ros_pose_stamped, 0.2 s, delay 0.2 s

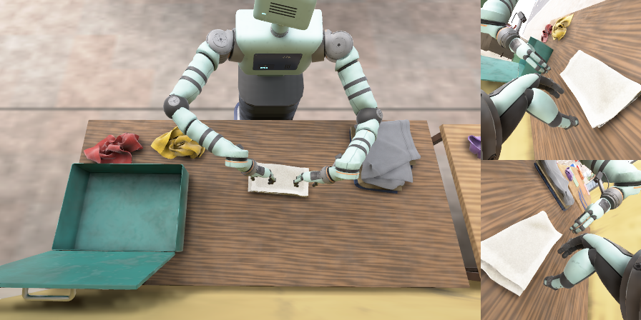R 583 -61 129, 18 -1 -98, 11 99 1, 52, tips 13 7 104, 18 72 106, 4 72 105. L 600 115 127, 18 -2 -98, 9 100 0, 52, tips 13 -7 105, 17 -72 105, 4 -72 105. Base. Camera 852 -134 1135, -33 -1 -94, -1 100 -1
right_pose: {position: {x: 0.5833, y: -0.0606, z: 0.1288}, orientation: {x: 0.056, y: 0.994, z: -0.001, w: 0.089}}
right_gripper: {position: 0.0522}
right_thumb: {thumb_x: 0.0126, thumb_y: 0.0071, thumb_z: 0.1042}
right_index: {index_x: 0.0179, index_y: 0.0721, index_z: 0.1055}
right_middle: {middle_x: 0.0039, middle_y: 0.0716, middle_z: 0.1051}
left_pose: {position: {x: 0.6001, y: 0.1150, z: 0.1271}, orientation: {x: 0.046, y: 0.995, z: -0.006, w: 0.089}}
left_gripper: {position: 0.0525}
left_thumb: {thumb_x: 0.0129, thumb_y: -0.0067, thumb_z: 0.1048}
left_index: {index_x: 0.0175, index_y: -0.0720, index_z: 0.1054}
left_middle: {middle_x: 0.0037, middle_y: -0.0717, middle_z: 0.1051}
base: {forward: 0.0000, left: 0.0000, turn_left: 0.000}

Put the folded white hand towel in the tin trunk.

right_pose: {position: {x: 0.5893, y: -0.0555, z: 0.0651}, orientation: {x: 0.049, y: 0.995, z: -0.004, w: 0.089}}
right_gripper: {position: 0.0524}
right_thumb: {thumb_x: 0.0127, thumb_y: 0.0070, thumb_z: 0.1042}
right_index: {index_x: 0.0179, index_y: 0.0723, index_z: 0.1055}
right_middle: {middle_x: 0.0039, middle_y: 0.0718, middle_z: 0.1051}
left_pose: {position: {x: 0.6044, y: 0.1089, z: 0.0661}, orientation: {x: 0.050, y: 0.995, z: -0.006, w: 0.088}}
left_gripper: {position: 0.0528}
left_thumb: {thumb_x: 0.0131, thumb_y: -0.0070, thumb_z: 0.1047}
left_index: {index_x: 0.0174, index_y: -0.0722, index_z: 0.1054}
left_middle: {middle_x: 0.0029, middle_y: -0.0716, middle_z: 0.1051}
